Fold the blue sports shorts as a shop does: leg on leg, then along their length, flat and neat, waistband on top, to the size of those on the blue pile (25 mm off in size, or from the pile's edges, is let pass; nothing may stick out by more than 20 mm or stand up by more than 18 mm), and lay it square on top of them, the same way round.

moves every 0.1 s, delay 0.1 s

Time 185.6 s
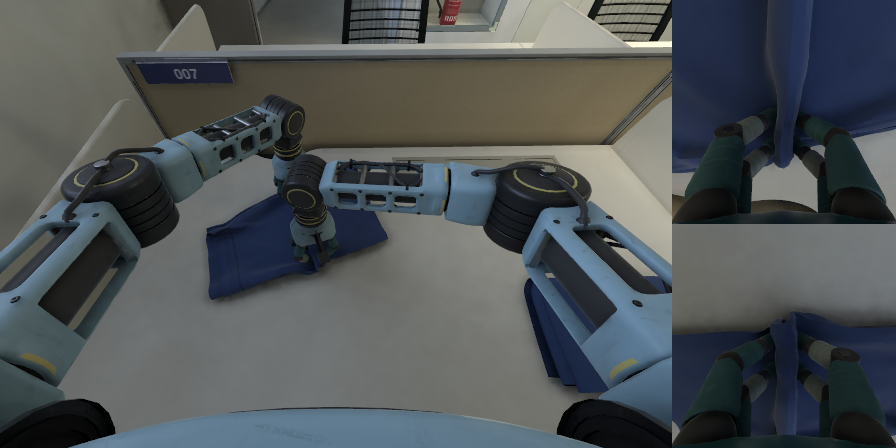C555 R486634323500600501405500469007t518491631i519514631m481513632r481490632e558566300 L473634366500600500405500469006t519511632i519489633m481490633r481512633e433564302 E500555

Rt500529480i500458469m500458468r500540468 Lt500474486i500535477m500537475r500465476
Rt500529481i500459470m500459469 Lt500469480i500543466m500544464r500457465
Lr500458466
Li500541467m500543465
Rt500528481
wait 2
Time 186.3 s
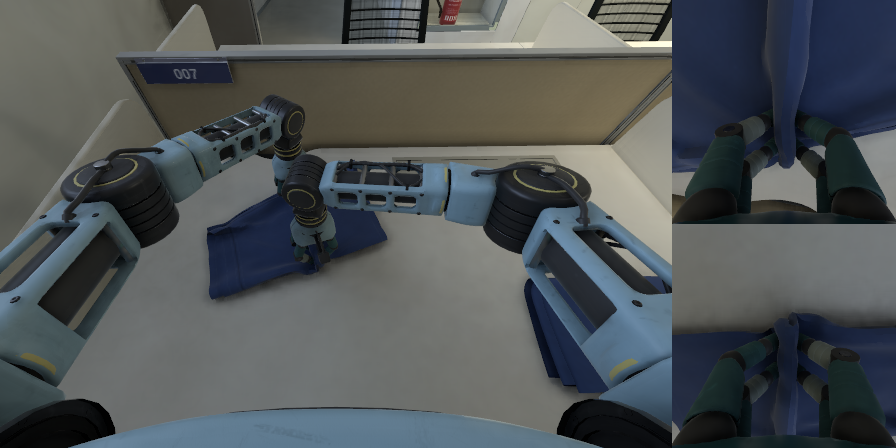C555 R486634323500600501405500469003t519494630i519513631m481511631r481492631e558566300 L473634366500600500405500469001t519509631i519491631m481491632r481510632e433564301 E500555

hold
hold
hold
hold
hold
hold
hold
hold
Lt500471482
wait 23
R501499499 L500499498
R501496499 L500495498
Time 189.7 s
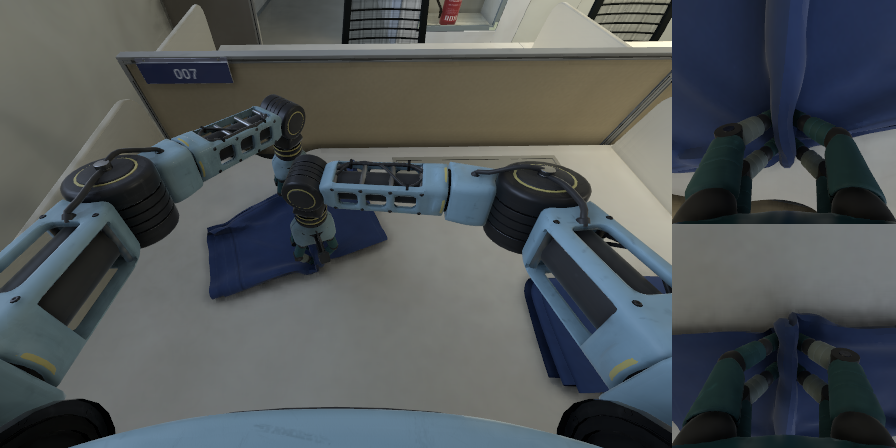C555 R486634323500600501405500469003t519494630i519513631m481511631r481492631e558566300 L473634366500600500405500469001t519508630i519491631m481492632r481510632e433564301 E500555

R500491499 L500491499
R500487499 L500487499
R500482499e501490502 L500482498
R500479499e500487503 L500479498
